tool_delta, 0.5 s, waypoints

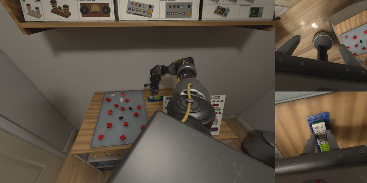R 154 645 660, 0 100 0, -15 0 99, 31. L -543 208 77, 0 100 0, 58 0 81, 110. Base. Head -54 41. Camera 692, 0 66 75, 100 0 0

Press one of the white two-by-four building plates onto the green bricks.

R500500514500500500469 L500500500 B500500500 E501500
